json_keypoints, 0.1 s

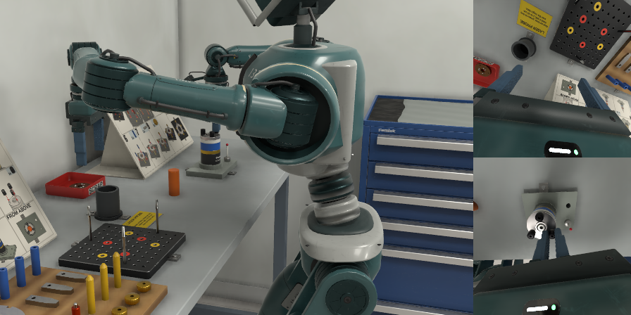R 272 -472 133, 0 0 -100, 1 -100 0, 13. L 483 21 188, 0 0 -100, 0 100 0, 110. Base. Camera 28 1324 570, 10 -95 -28, -99 -10 1
{"right": {"points": [272.7, -471.1, 253.2, 272.3, -455.3, 133.2, 272.6, -487.8, 133.3]}, "left": {"points": [483.3, 21.1, 307.9, 483.2, 86.1, 187.9, 483.5, -43.9, 187.9]}, "base": [0.0, 0.0, 0.000]}

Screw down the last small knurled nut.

{"right": {"points": [271.5, -471.1, 254.3, 276.4, -463.4, 134.2, 267.1, -481.1, 134.4]}, "left": {"points": [483.0, 21.2, 307.6, 482.9, 86.2, 187.6, 483.1, -43.8, 187.6]}}
